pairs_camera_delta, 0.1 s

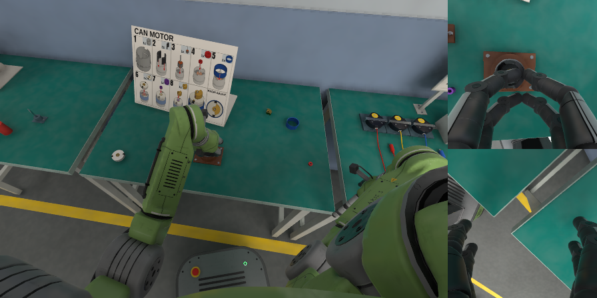R 409 168 649, -1 51 86, 75 -56 34, 126, tips 18 -74 147, 18 74 147, -18 74 147, -18 -74 147. L -45 0 712, 16 23 96, 98 7 -18, 0, tips 18 7 148, 18 -9 147, -18 -6 146, -18 6 146. Base. Camera 683, 0 -53 -85

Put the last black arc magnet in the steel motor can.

R: position x=+0 y=+0 z=+0 rotation rx=+0.0 ry=+0.0 rz=+0.0 | L: position x=+1 y=+5 z=+7 rotation rx=+0.1 ry=+0.0 rz=+0.0 grip=-1 thumb thumb_x=+0 thumb_y=-5 thumb_z=-2 index index_x=+0 index_y=+7 index_z=-3 middle middle_x=+0 middle_y=+2 middle_z=-1 ring ring_x=+0 ring_y=-2 ring_z=-1 | base forward=+0 left=+0 turn_left=+0.0
